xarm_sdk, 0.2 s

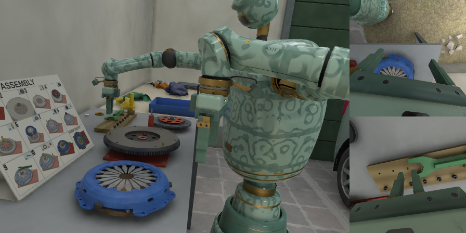R 587 -454 75, 0 1 -100, -30 -96 -1, 19. L 379 363 189, 0 0 -100, 51 86 0, 110. Base. Camera 589 902 386, -23 -95 -23, -97 22 9
right.set_servo_cartesian([587.3, -454.2, 75.0, -179.5, -0.1, -17.2])
right.set_gripper_position(147)
left.set_servo_cartesian([378.7, 362.8, 189.4, 179.9, -0.1, 149.1])
left.set_gripper_position(850)
base.move(0.0, 0.0, 0.0)

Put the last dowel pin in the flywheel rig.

right.set_servo_cartesian([586.2, -453.4, 61.5, -179.5, 0.0, -17.7])
left.set_servo_cartesian([378.8, 363.0, 189.1, 180.0, 0.1, 149.1])
